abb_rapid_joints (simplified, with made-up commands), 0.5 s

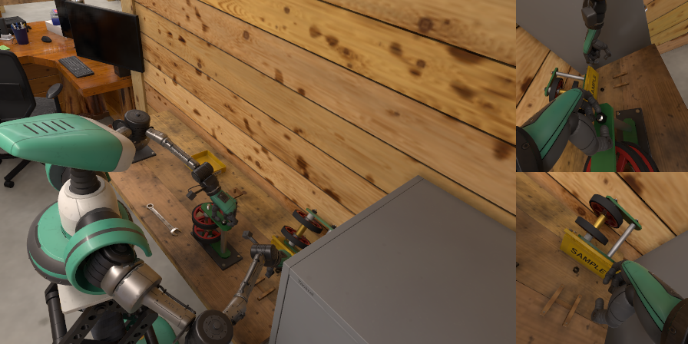R joints 59 57 -70 100 50 -54 39, 542 -220 122, -2 1 -100, 98 18 -2, 17, tips 17 25 107, 17 69 108, 6 44 74, -10 40 66, -21 39 60. L joints 90 44 -101 111 73 -44 17, 448 25 175, -1 1 -100, -57 82 1, 15, tips 17 -26 106, 17 -68 108, 6 -43 75, -10 -40 66, -21 -39 60. Torso joints 316. Base. Camera 6 -877 1218, 42 67 -62, 87 -49 7
T_ROB_R: MoveAbsJ [58.8,56.6,-69.9,100.1,49.6,-53.7,38.7], v10, fine, tool0;
T_ROB_R: g_MoveTo 17.0;
T_ROB_R: Set_thumb [17.0,24.6,106.5];
T_ROB_R: Set_index [17.4,69.5,107.5];
T_ROB_R: Set_middle [6.1,43.6,74.4];
T_ROB_R: Set_ring [-9.9,40.1,66.3];
T_ROB_R: Set_little [-21.5,39.0,60.0];
T_ROB_L: MoveAbsJ [89.8,44.3,-100.7,111.0,72.8,-43.5,17.3], v10, fine, tool0;
T_ROB_L: g_MoveTo 15.1;
T_ROB_L: Set_thumb [17.2,-25.6,106.3];
T_ROB_L: Set_index [17.1,-68.2,107.6];
T_ROB_L: Set_middle [5.8,-43.2,74.5];
T_ROB_L: Set_ring [-9.8,-40.3,65.7];
T_ROB_L: Set_little [-21.5,-39.0,59.7];
Set_torso [316.4];
Set_base [0.0,0.0,0.0];

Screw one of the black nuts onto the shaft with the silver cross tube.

T_ROB_R: MoveAbsJ [58.8,56.5,-70.0,99.9,49.5,-53.7,38.7], v10, fine, tool0;
T_ROB_R: g_MoveTo 17.1;
T_ROB_R: Set_thumb [17.0,24.4,106.6];
T_ROB_R: Set_index [17.4,69.6,107.6];
T_ROB_R: Set_middle [6.8,43.6,74.1];
T_ROB_R: Set_ring [-10.0,40.1,65.6];
T_ROB_R: Set_little [-21.3,39.1,60.1];
T_ROB_L: MoveAbsJ [75.5,36.4,-88.4,117.3,37.1,-80.7,78.7], v150, fine, tool0;
T_ROB_L: g_MoveTo 9.9;
T_ROB_L: Set_thumb [17.2,-30.1,106.3];
T_ROB_L: Set_index [17.2,-64.4,108.2];
T_ROB_L: Set_middle [5.7,-43.2,74.7];
T_ROB_L: Set_ring [-9.9,-40.3,65.9];
T_ROB_L: Set_little [-21.3,-39.0,59.9];
